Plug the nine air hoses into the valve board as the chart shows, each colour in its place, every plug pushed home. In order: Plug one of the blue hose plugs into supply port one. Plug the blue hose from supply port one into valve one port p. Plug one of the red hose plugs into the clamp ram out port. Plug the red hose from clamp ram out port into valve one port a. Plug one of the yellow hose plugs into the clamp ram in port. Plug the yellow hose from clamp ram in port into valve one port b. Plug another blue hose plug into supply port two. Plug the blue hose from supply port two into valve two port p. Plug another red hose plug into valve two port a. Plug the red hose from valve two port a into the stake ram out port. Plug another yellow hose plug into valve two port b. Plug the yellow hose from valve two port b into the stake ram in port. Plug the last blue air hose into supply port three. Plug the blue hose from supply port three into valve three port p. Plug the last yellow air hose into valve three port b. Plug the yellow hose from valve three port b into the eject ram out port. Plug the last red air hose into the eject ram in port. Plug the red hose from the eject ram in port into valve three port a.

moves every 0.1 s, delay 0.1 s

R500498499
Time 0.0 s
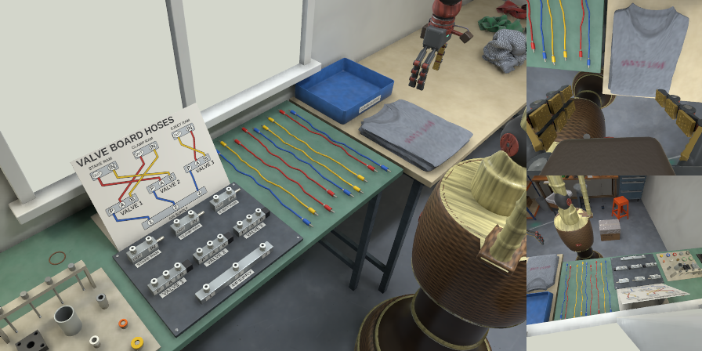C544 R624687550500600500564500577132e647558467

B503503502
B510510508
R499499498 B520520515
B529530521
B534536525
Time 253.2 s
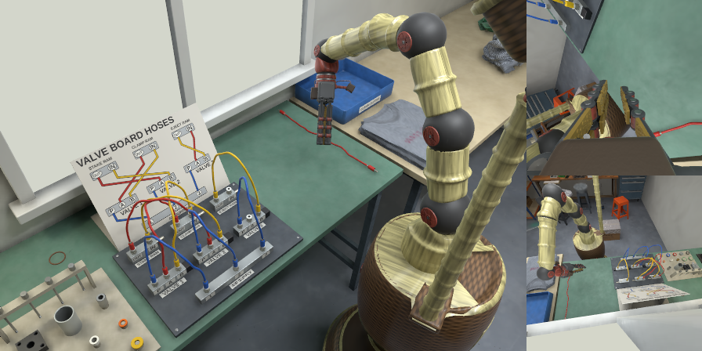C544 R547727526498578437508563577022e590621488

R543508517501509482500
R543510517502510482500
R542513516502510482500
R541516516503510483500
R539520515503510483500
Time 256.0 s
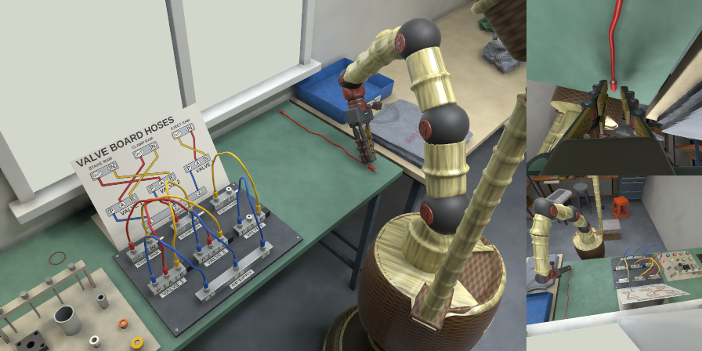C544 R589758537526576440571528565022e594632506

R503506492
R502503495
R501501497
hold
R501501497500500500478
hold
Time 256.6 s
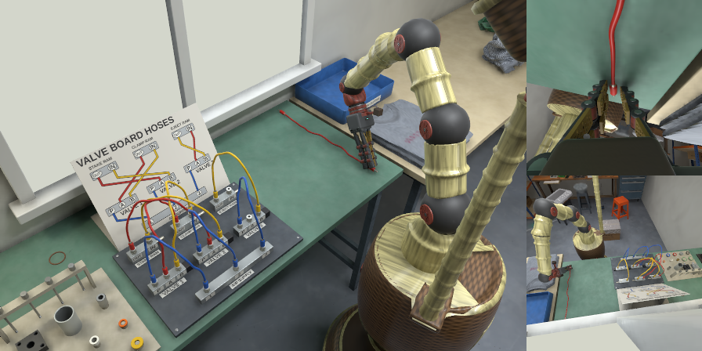C544 R590761534526576440570527565022e594633506

hold
hold
hold
hold
hold
hold
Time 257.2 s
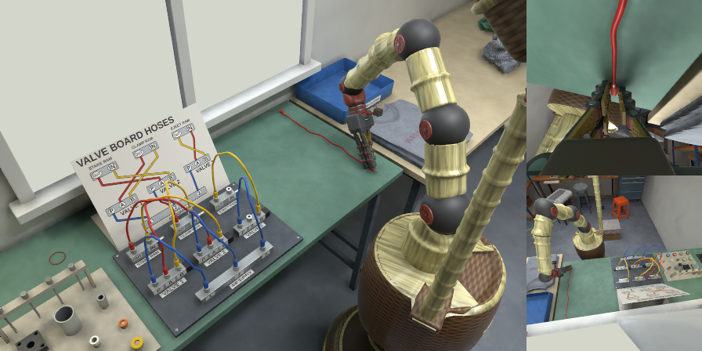C544 R590761534526576440570528565013e594633506

hold
hold
hold
hold
R501484498501499502500
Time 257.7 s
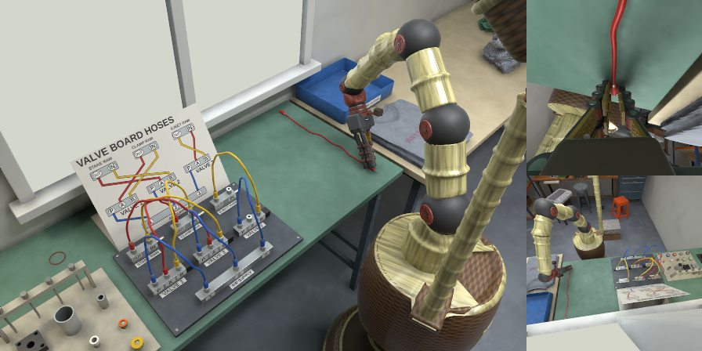C544 R590761534525576440570528565012e595633506

R500467496502498506500
R495450492503497511500
R490446487503496515500
R482447482503495517500
R475451478503495518500
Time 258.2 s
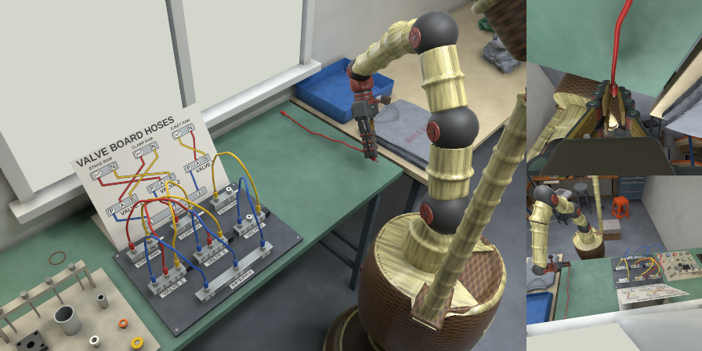C544 R588744531517581444563535570012e600621492

R467458474503495518500
R462465471504494518500
R458473468504494518500
R454478468504494519500
R451483469505494519500
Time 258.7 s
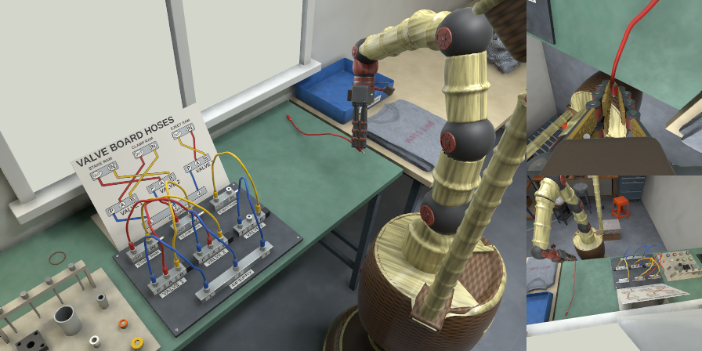C544 R571725518496587452542545578012e605610467

R449487470506494519500
R448491472506494519500
R446493475507495519500
R444495479507495518500
R444497481508494518500
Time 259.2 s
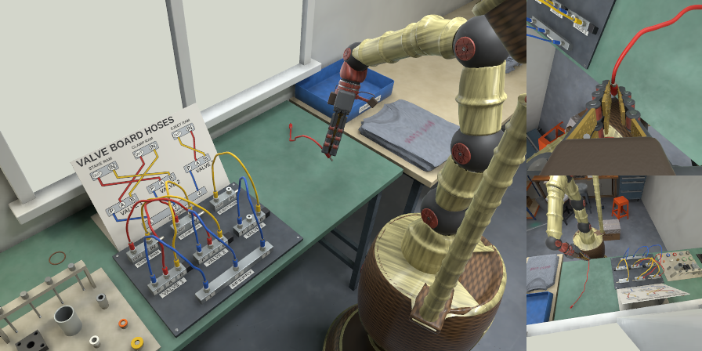C544 R544719503473588460518546587012e609607452

R443499484509494518500
R442500487509495519500
R442502490509495518500
R442504492510495518500
R442506494510495518500
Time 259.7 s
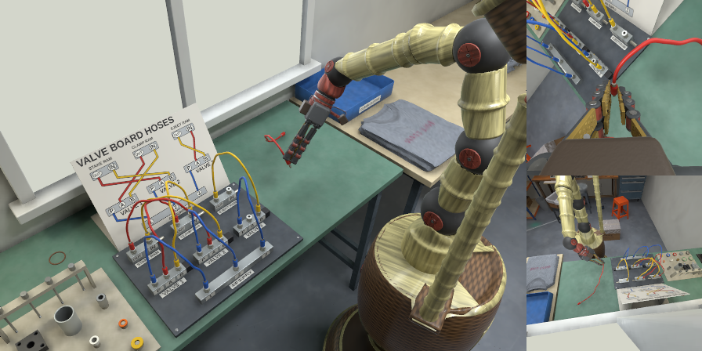C544 R515720495452582469497534594012e606608450

R442507496511496517500
R443511497511496517500
R445515498511496516500
R452522499511496516500
R462527499510497514500
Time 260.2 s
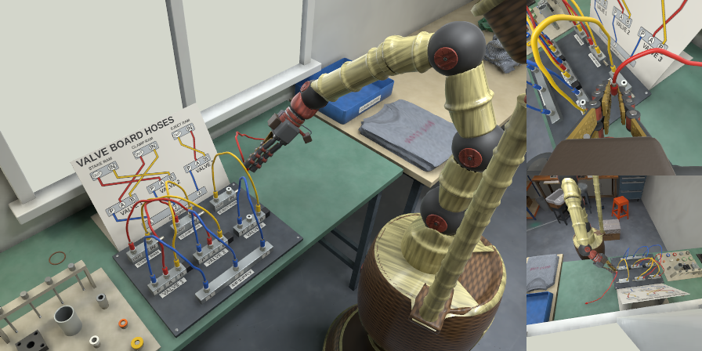C544 R484725493433571478481512597012e595612456

R478530500507499510500
R491527501504500505500
R499517501
hold
hold
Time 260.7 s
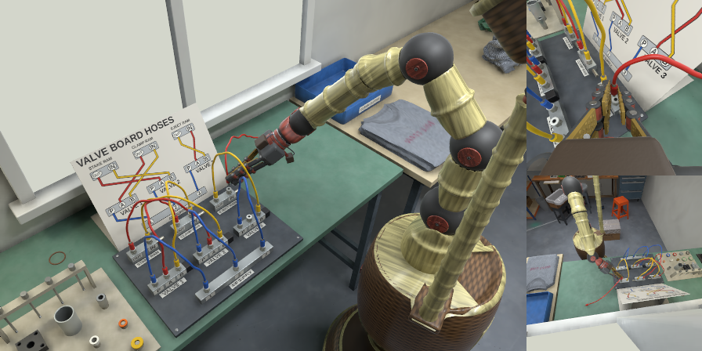C544 R473739493424563483478499597012e585621461

hold
hold
hold
R502499501
R502499501
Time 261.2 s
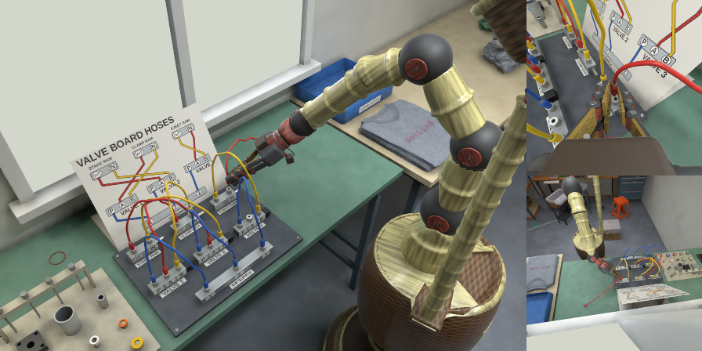C544 R473739493424563483478499597012e585621461

hold
hold
Re489493509
hold
hold
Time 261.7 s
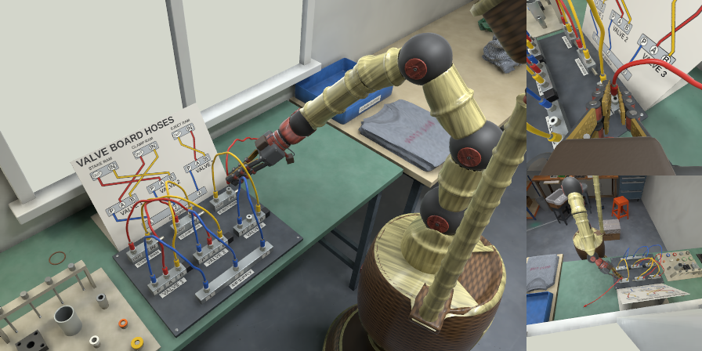C544 R473739493424563483478499597012e585620461

hold
hold
hold
hold
hold
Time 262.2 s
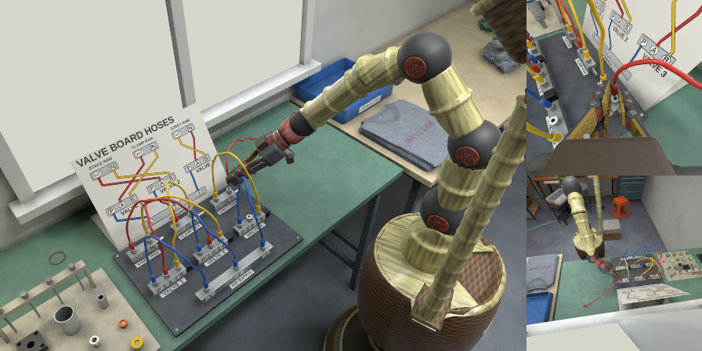C544 R473739493424563483478499597012e585620461

hold
hold
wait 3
R501499501500500501500
R501504501501500503500
R501508501501500504500
